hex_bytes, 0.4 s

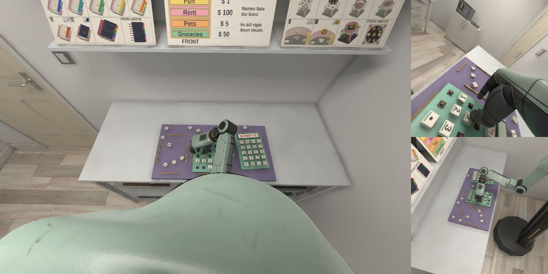R -38 833 413, -8 100 1, -100 -8 5, 19, tips 20 29 149, 20 83 150, 8 52 89, -13 48 79. Base. Camera 1753, 0 85 53, 100 0 0

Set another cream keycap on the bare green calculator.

8E1A2E7A68077A9B61D2180080080080080080D800800800800800800800800800
